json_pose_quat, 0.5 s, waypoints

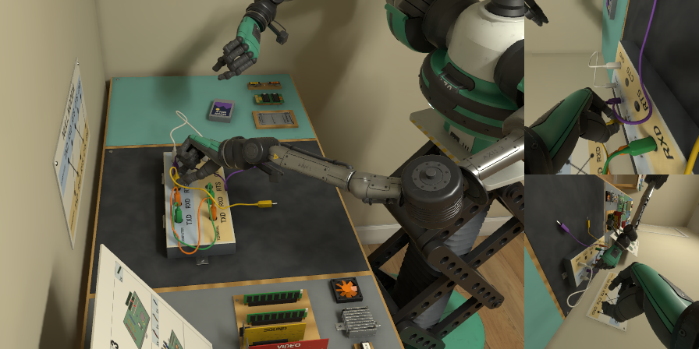R 476 -344 1021, 82 -3 -57, 3 100 -1, 14, tips 15 27 124, 15 68 126, 6 43 74, -10 40 66, -21 39 59. L 628 -152 886, 76 -8 -64, 5 100 -7, 0, tips 15 -36 124, 16 -56 126, 6 -45 63, -10 -43 56, -22 -42 51. Base. Camera 842 734 1629, -33 -71 -63, -93 37 7
{"right": {"position": [0.476, -0.344, 1.021], "rotation": [0.461, 0.011, 0.887, -0.010], "gripper": 0.014, "thumb": [0.015, 0.027, 0.124], "index": [0.015, 0.068, 0.126], "middle": [0.006, 0.043, 0.074], "ring": [-0.010, 0.040, 0.066], "little": [-0.021, 0.039, 0.059]}, "left": {"position": [0.628, -0.152, 0.886], "rotation": [0.420, 0.006, 0.907, -0.042], "gripper": 0.000, "thumb": [0.015, -0.036, 0.124], "index": [0.016, -0.056, 0.126], "middle": [0.006, -0.045, 0.063], "ring": [-0.010, -0.043, 0.056], "little": [-0.022, -0.042, 0.051]}, "base": [0.000, 0.000, 0.000]}

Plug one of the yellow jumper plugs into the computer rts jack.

{"right": {"thumb": [0.014, 0.026, 0.124], "middle": [0.006, 0.043, 0.073]}, "left": {"position": [0.632, -0.146, 0.866], "rotation": [0.418, 0.006, 0.907, -0.039], "thumb": [0.021, -0.077, 0.102], "index": [0.026, -0.013, 0.098]}}
